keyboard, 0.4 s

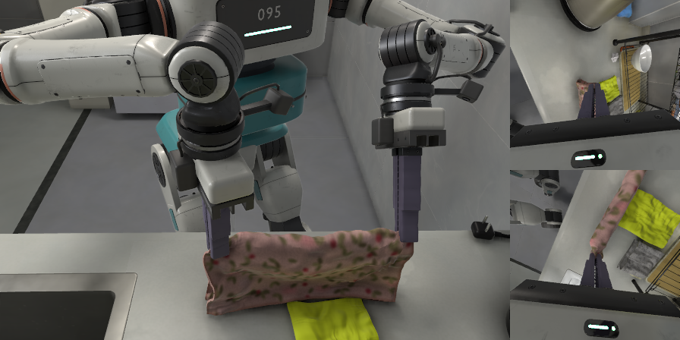R -41 423 360, 0 100 1, 39 1 -92, 3. L 219 424 388, 2 79 -62, 2 -62 -79, 3. Camera 551, 1 63 78, 100 -2 0

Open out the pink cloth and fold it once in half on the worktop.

R> a1 f40 w43 x3 L> a2 f39 w40 i5 x3
